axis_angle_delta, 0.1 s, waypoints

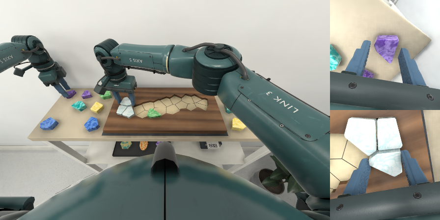R 468 166 50, 1 0 -100, 15 99 0, 51. L 553 477 35, 0 0 -100, 93 36 -1, 47. Base. Head 0 50. Camera 106 0 423, 64 0 -77, 0 -100 0

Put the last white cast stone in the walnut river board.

right position: 0.0 0.0 -0.7; rotation: 0.02 -0.03 -1.00 0.6; gripper: 4.3
left position: 0.0 0.0 -0.8; rotation: 0.65 -0.27 -0.71 0.4
base: -0.1 0.0 0.0
head: -0.2 -0.3
